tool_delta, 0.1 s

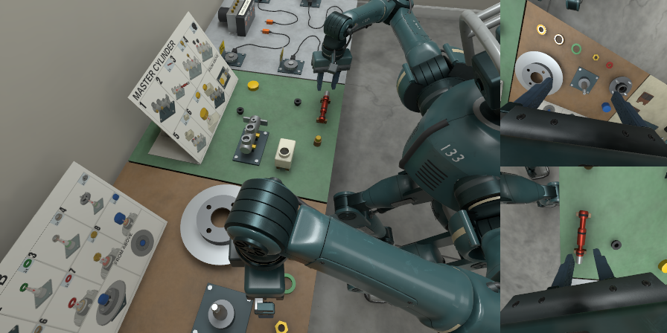R 212 687 770, 0 100 -1, -100 0 -6, 36. L -4 483 123, 0 100 0, -2 0 -100, 110. Base. Camera 1593, -5 83 55, 100 6 0

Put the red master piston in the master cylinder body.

R476488520500500518500 L500500500 B500500500
